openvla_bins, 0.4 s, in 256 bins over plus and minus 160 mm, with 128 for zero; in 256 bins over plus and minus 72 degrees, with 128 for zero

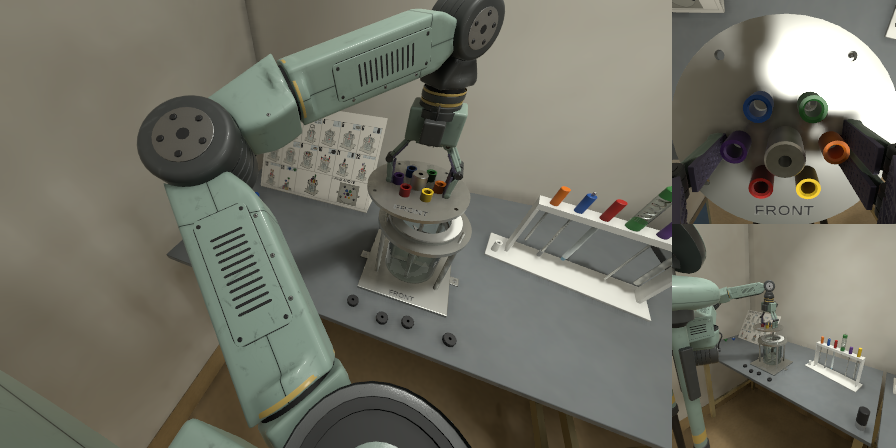R 163 -82 496, -1 71 70, 93 26 -26, 99. Base. Head 22 45. Camera 1351, 0 -71 -70

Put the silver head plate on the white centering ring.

151 134 129 128 128 128 190 128 128 128 128 128
